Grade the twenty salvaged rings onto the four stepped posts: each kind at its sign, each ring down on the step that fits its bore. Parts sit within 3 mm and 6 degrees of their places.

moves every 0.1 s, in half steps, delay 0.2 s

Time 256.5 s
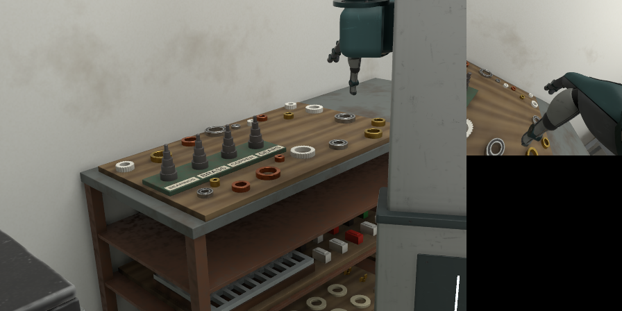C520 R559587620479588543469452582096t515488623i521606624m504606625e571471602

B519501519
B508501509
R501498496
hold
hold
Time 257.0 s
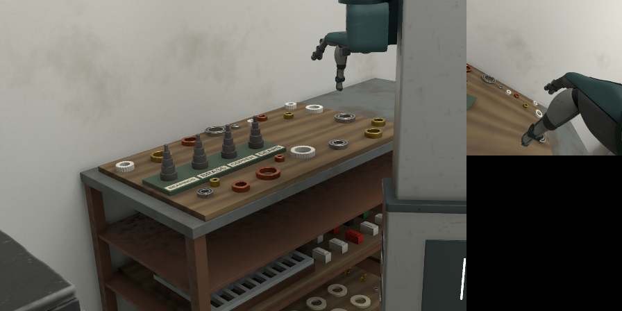C520 R554587626476588542464452580096t515488623i521606624m504606625e567471610

hold
R477508500496494499500t500510501i500490501m500489500 B500500500
R451514500493488495500t500512501i500488501m500488500
R433520498490482492500t500513501i500487501m500488500
R423524490486478491500t500511500i500490500m500488500
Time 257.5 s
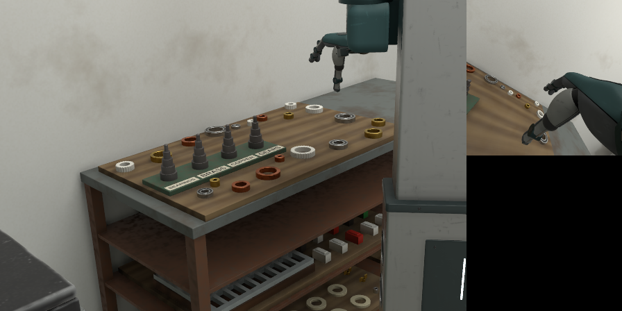C520 R549589626476589539460455579086t515496624i521597626m504598625e564470608

R415524477487476489500t500510501i500494501m500496500
R411526463485474488500t500504500i500498500m500496500
R412528448486472487500t500509500i500496500m500497500
R417530435486472487500t501522497i500486499m500492499
R426534421486470485500t500502500i500500499m500498500
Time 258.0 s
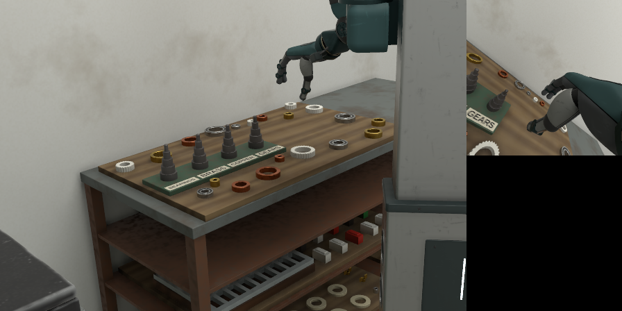C520 R527597618479595522438470572065t515508625i521587626m504588625e552467597

R437536413487470483500t500493500i500503500
R452542407487472483500i500507500
R464550403488474485500
R478558406490476486500
R488566411492478487500
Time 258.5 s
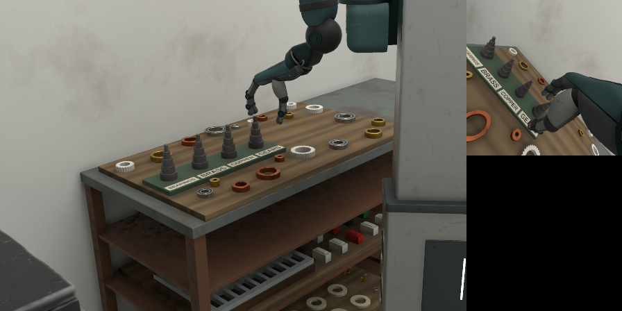C520 R513608595490599506418488556063t515508625i521586626m504586625e538471583

R497570423494480487500
R503564436495484490500
R502540463496492494500
R501514485
hold
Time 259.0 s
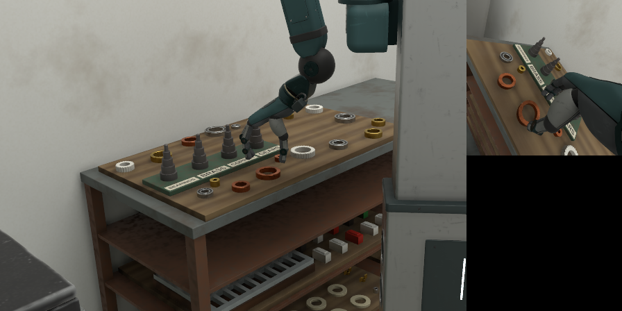C520 R513624578500600500409500542063t515508625i521586626m504586625e527484575

hold
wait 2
R500502500
R502506501
R502510501
R500512500
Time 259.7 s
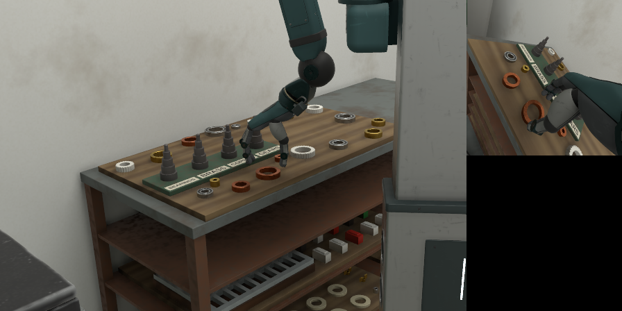C520 R513625577500600500409500542063t515508625i521586626m504586625e527485575

R500512500
R500510500
R500510500
R502512501
R502512501
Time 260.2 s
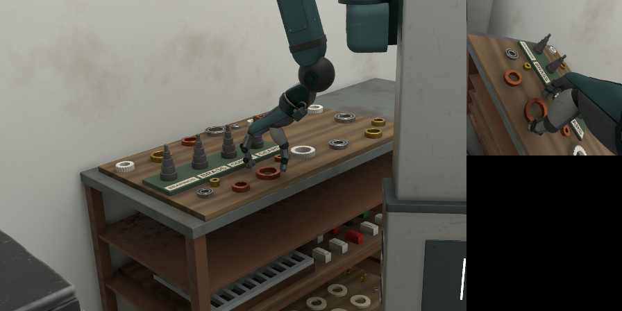C520 R513628577500600500409500542063t515508625i521586626m504586625e526488575

R500510500
R500510500
R500512500
R500508500
R502500501
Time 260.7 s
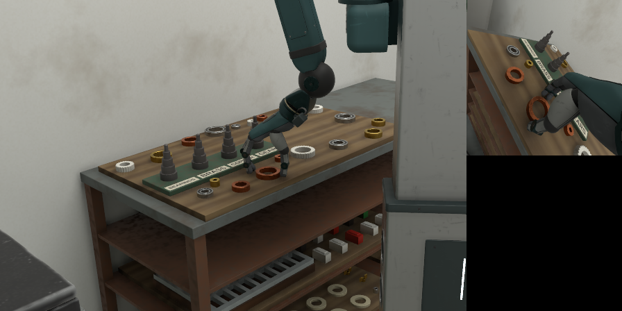C520 R513631577500600500409500542063t515508625i521586626m504586625e526492576

hold
R500500500m500501500
hold
hold
hold
R501498498t500502500i500499500m500500501
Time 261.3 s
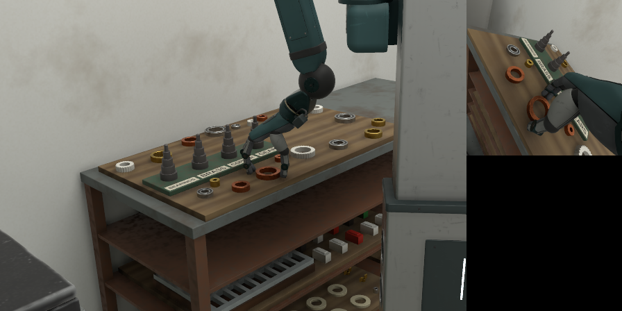C520 R513631577500600500409500542064t515507624i521586625m504586625e526491576

Rt500506500i500497500m500498500
R500498500t500510500i500494500m500496500
Rt500513499i500491500m500494499
Rt500498500i500495500m500495500
Ri500500499m500495500
Rt500502500i500499500m500501500
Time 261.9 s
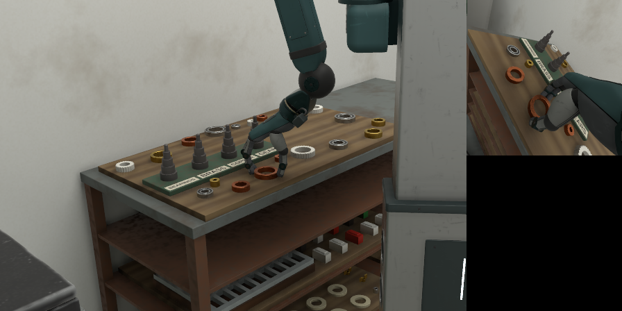C520 R513631577500600500409500542051t515515624i521581626m504582625e526491576

Rt500510499i500496500m500499500
Rt501515498i500493499m500498499
Rt501514498i500491499
Rt501513498i500490499m500495499
hold
Ri499490499
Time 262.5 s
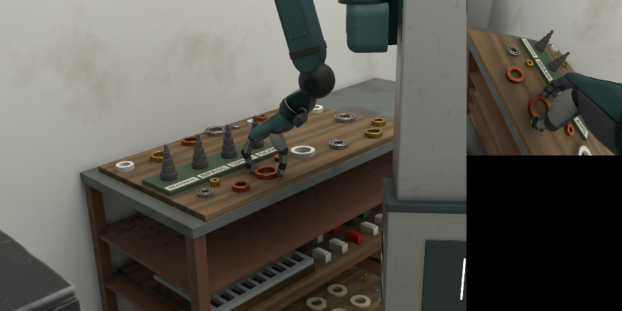C520 R513631577500600500409500542049t515516624i522580625m504580625e526491576

R500498500
R500488500
R499476502
R492458510
R485442520500502500500
R471430536500506500500
R462428550500508500500
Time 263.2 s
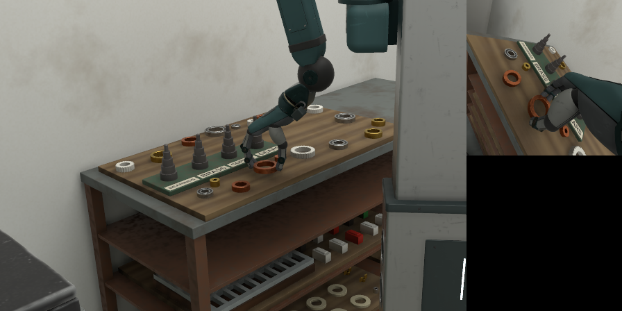C520 R512624579500600500409500542049t515516624i521580625m504580625e528482575

R454430558500508500500
R451434561500508500500
R451444561500508500500
R452456560500506500500
R459482551502506501500
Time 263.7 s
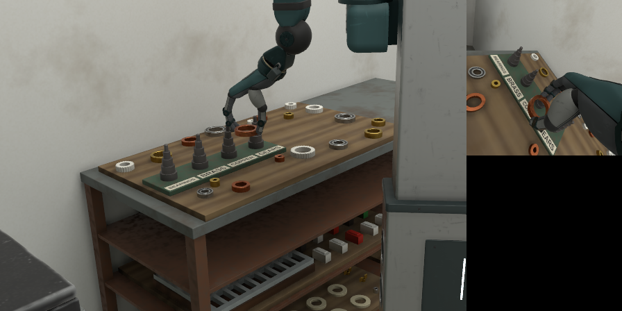C520 R500606593500600500413500549049t515516624i521580625m504580625e537465577

R469510542
R482542528500502500500
R491564514
R496574505
R500570500
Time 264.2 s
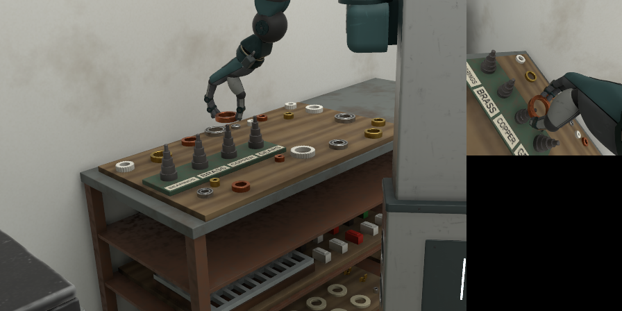C520 R491608604500600500415501552049t515516624i521580625m504580625e536472581

R503550499
R502530501
R502514501
hold
hold
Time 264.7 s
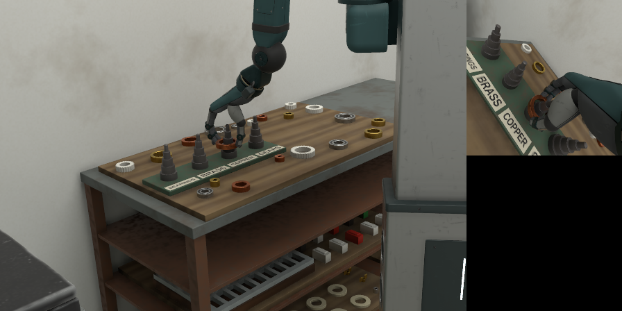C520 R491622604500600500415500552049t515516624i521580625m504580625e532483583

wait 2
R501500498
R504502495
R506504496
R503508499
R500510500
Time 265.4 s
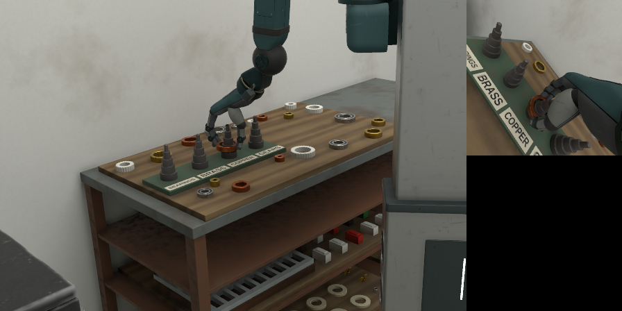C520 R491623603500600500415500552049t515516624i521580625m504580625e532484583

R500510500
R500510500
R502510501
R502510501
R500510500
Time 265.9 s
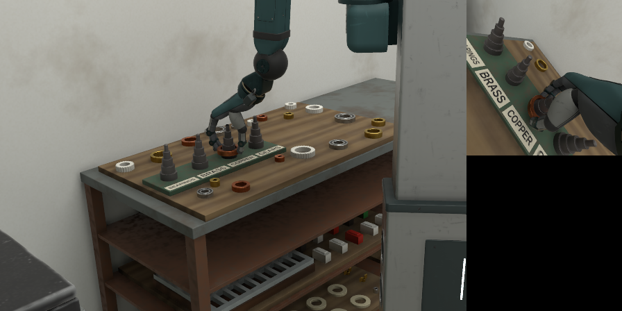C520 R492626603500600500415500552049t515516624i521579625m504580625e531487584

R500508500
hold
hold
Rt500510499i500493499m500497500
Rt500503500i500498500m500499500
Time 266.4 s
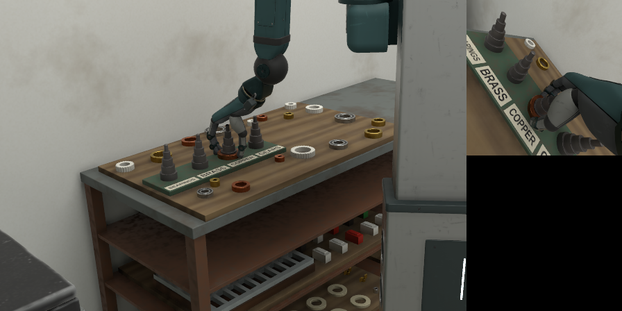C520 R492628603500600500415500552052t515514624i521581625m504581625e531488584

Rt500499500i500501500m500501500
Rt500497500i500503500m500503500
Rm500503500
Rt500498500
R500498500t500494500i500505500m500504500
R499490502
R500478506500502500500t500494500i500504500m500504500
R497464520500504500500t500497500i500502500
R494454536500506500500
R489458562500510500500
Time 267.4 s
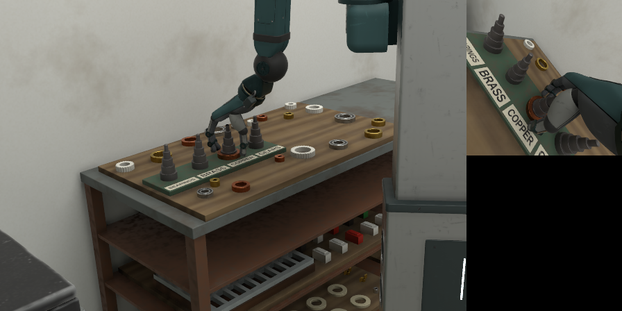C520 R491625604500600500415500553065t515507624i521587625m504587625e532484584

R486468582500512500500
R484480594500514500500
R484490600500514500500
R486498603500514500500
R486500603502512501500
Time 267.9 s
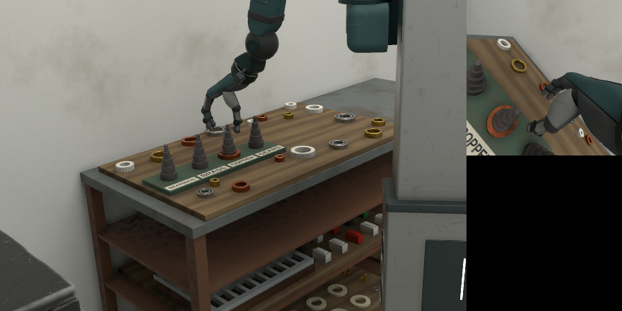C520 R488616624500600500421500561066t515506624i521587625m504587625e538482591

R486504603502512501500
R485508599502510501500
R488518585500508500500
R492526567500508500500
R495528539
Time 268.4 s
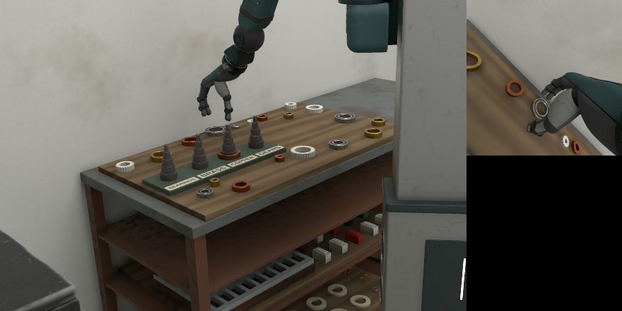C520 R483618651500600500428500570066t515506624i521587625m504587625e542494599

R499524516
R501514504
hold
hold
R500514500
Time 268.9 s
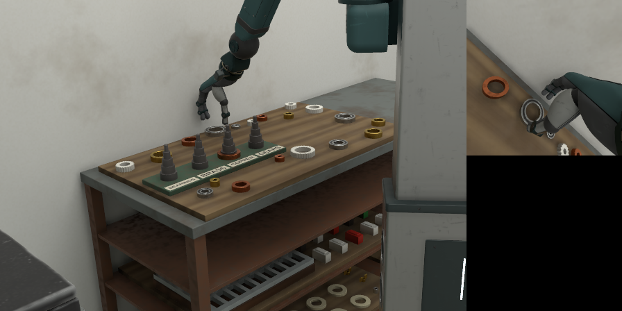C520 R482623658500600499430501572066t515506624i521587625m504587625e542501601

R500526500
R500530500
R500526500
R503518499
R503510499
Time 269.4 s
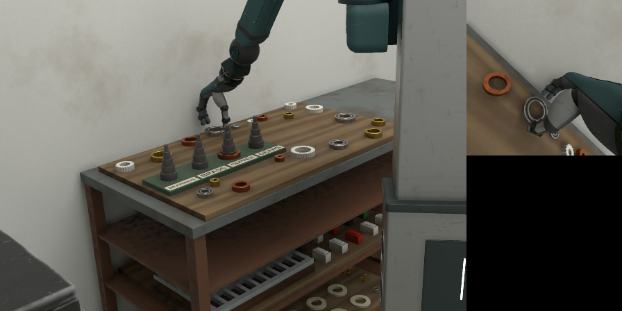C520 R482629658501600500430501572066t515506624i521587625m504587625e542507601

R500504500
hold
hold
Rt500506500i500495500m500495500
hold
Ri500495500m500495500
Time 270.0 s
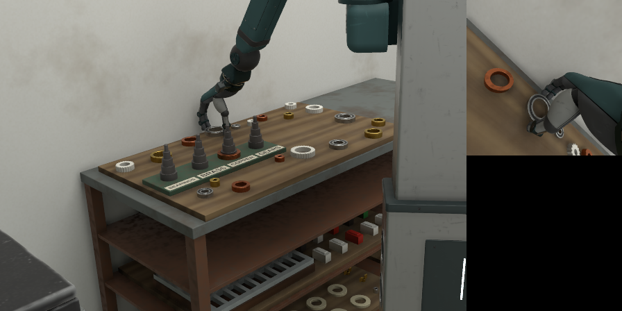C520 R482631658500600500430500572066t515506624i521587625m504587625e542508601

Rt500501500i500499500m500499500
Rt500505500i500497500m500499500
Rt500510500i500494500m500498500
R500498500t501514499i500492500m500497500
R501488498
R499476496t501513498i499490499m500494499
R495456484502498501500i499489499
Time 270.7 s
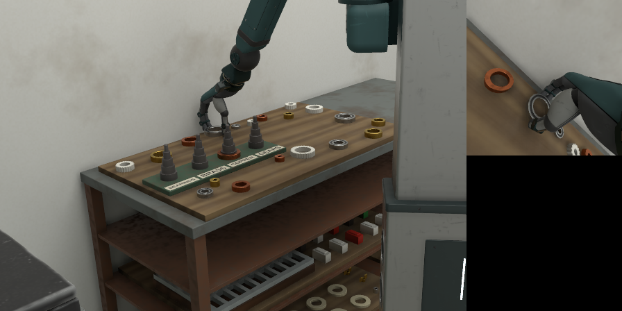C520 R482630658500600500430501572055t515512625i522583626m504583625e542507601

R491442465500494500500
R485438444500492500500
R481442428500488500500
R474450415498486499500
R471458407498484499500
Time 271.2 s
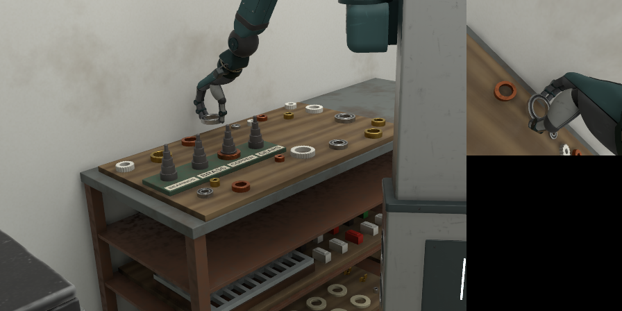C520 R479617649499600500427499568055t515512624i521582625m504581625e540490597

R472466404498482499500
R471470399498482499500
R469472398498482499500
R469474398500482500500
R470474397500480500500
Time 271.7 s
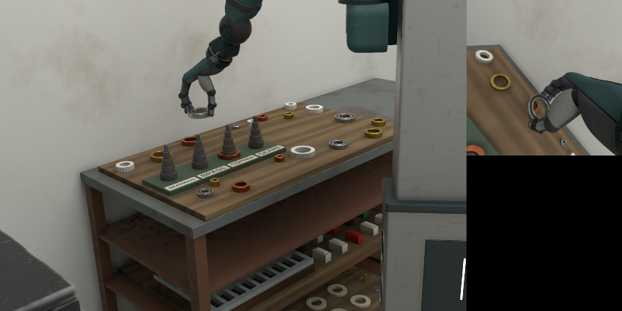C520 R472607624500600500417500556055t515512624i521582625m504581625e535478584

R469474398498480499500
R469476398498482499500
R470480397498480499500
R471488399500480500500
R474498404500482500500
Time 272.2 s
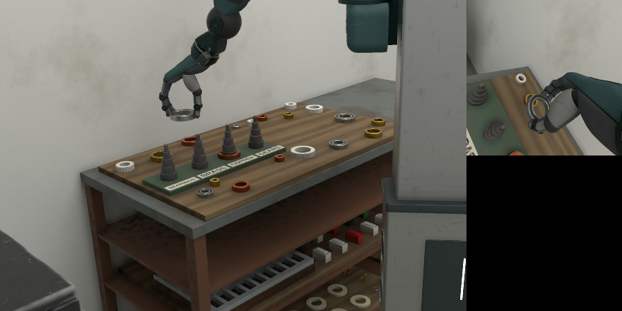C520 R465601597500600500408500540055t515512624i521582625m504581625e531470570

R476512418498484499500
R480528434498488499500
R488548456500492500500
R492564474499496502500
R496574486499498502500
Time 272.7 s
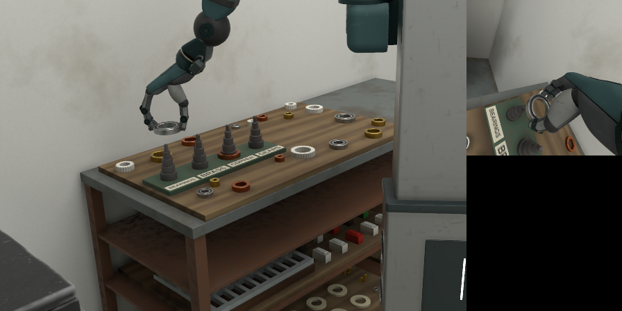C520 R459604576501600500404501526055t515512624i521582625m504581625e526475561

R499572496
R501554498
R502532501
R502514501
hold
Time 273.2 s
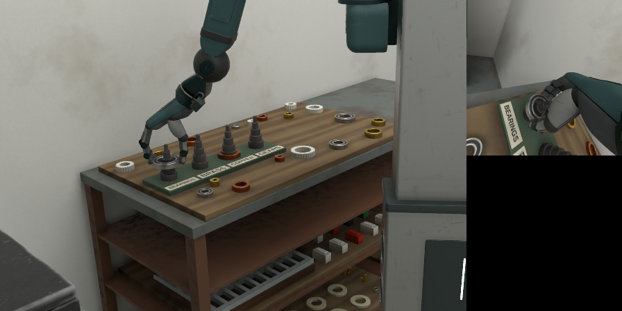C520 R458621573500600500403500525055t515512624i521582625m504581625e521488561

hold
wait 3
R503502499
R503506499
R503508499t500514499i500491499
R500508500
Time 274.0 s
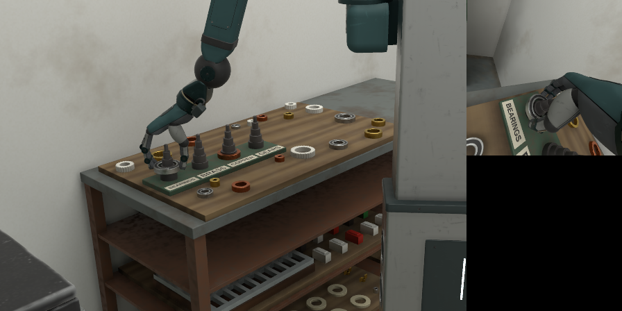C520 R458623573500600500403500525055t515512624i521582625m504581625e521490561

R500510500
R502512501
R502510501
R500510500
R500510500
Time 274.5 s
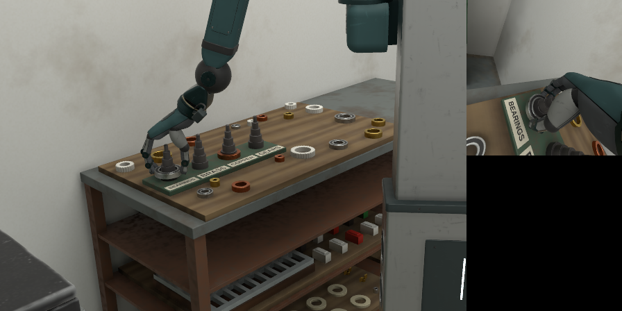C520 R458626573500600500403500525055t515512624i522581625m504581625e520492561

R500508500
hold
hold
Rt501511499i499494499m501497499
Rt500504500i500498500m500499500
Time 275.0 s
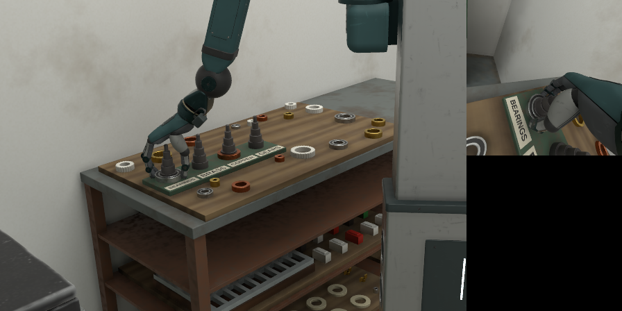C520 R458628573500600500403500525057t515510624i522583625m504582625e520494561

Rt500499500i500501500m500501500
Rt500497500i500503500m500503500
Rt500496500i500503500m500504500
Ri500503500
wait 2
R502498501t500496500i500504500m500504500
R501488503
R500476506t501502500i499499500m500499500
R495466521500504500500t501508500i499494500m500496500
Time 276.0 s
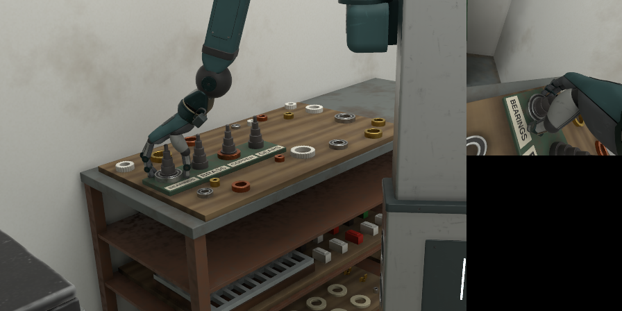C520 R458627574500600500403500525069t515505624i522589625m504588625e520493561

R489460543500508500500t500504500i500497500m500497500
R485472567500512500500t500504500i500497500m500498500
R480488588500514500500t500499500i500501500m501500500
R478504600500516500500
R479512603500516500500t500498500
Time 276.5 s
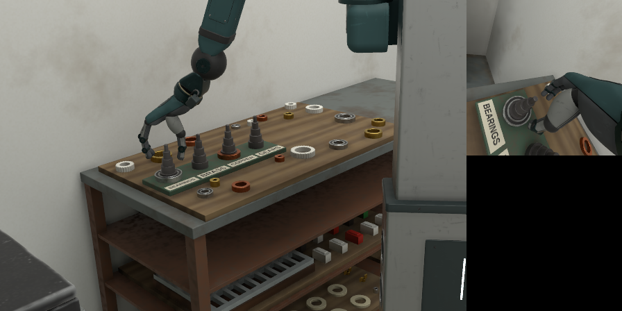C520 R455620587500600500406500533060t515510624i521584625m504585625e523490568

R482516595500514500500
R484512583500512500500m499500500
R489508562502508501500
R495504539502504501500
R500502519
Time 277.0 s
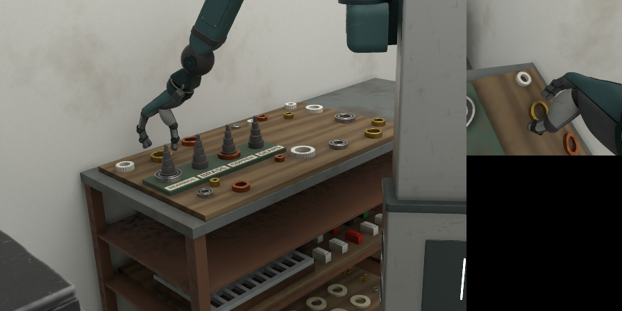C520 R450623610500600500410501544062t515508624i521585625m504585625e525500577

hold
hold
hold
R500514500
R500528500
R500532500
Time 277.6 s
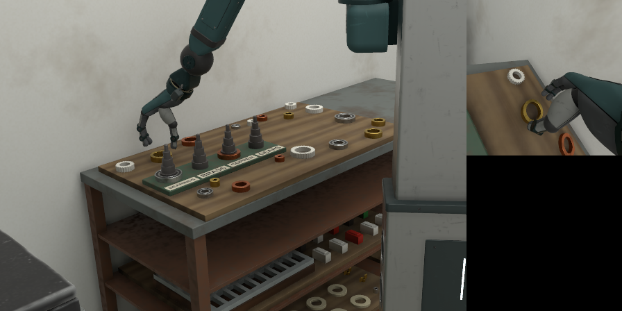C520 R449624612500600500410500545062t515508624i521585625m504585625e526502578

R500526500
R500518500
R500510500
hold
hold
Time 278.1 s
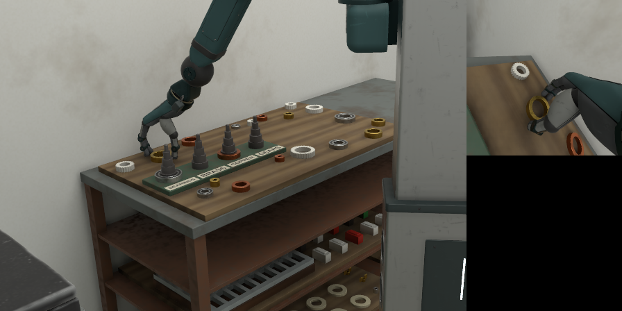C520 R449631612500600500410500545062t515508624i521585625m504585625e526509579

Rt500505500i500495500m500495500
hold
Rt500505500i500495500m500495500
Rt500504500i500495500m500495500
Rt500504500i500495500m500495500
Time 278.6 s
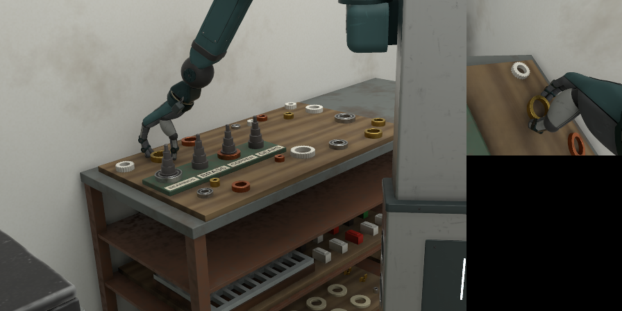C520 R449631612500600500410500545053t515512624i521581625m504581625e526509579

Rt500501500i500499500m501500500
Rt500506500i500497500m501500500
Rt501511498i500494499m500499499
Rt501513498i500493499m500497499
R501490498t501514498i500490499m500495499
R504476495
R512456489
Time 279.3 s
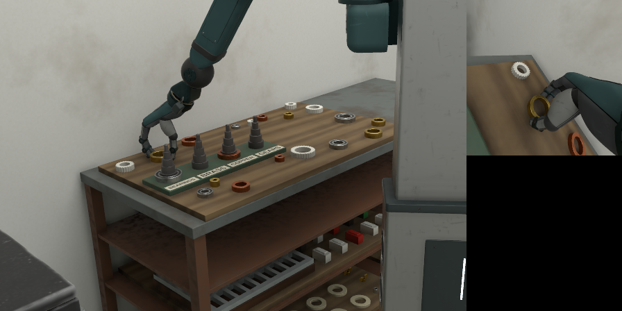C520 R449631612500600500410500545047t515516624i521578625m504578625e526508578

R522440480
R535430467500498500500
R545426456500496500500
R554430449500496500500
R557434446499496497500
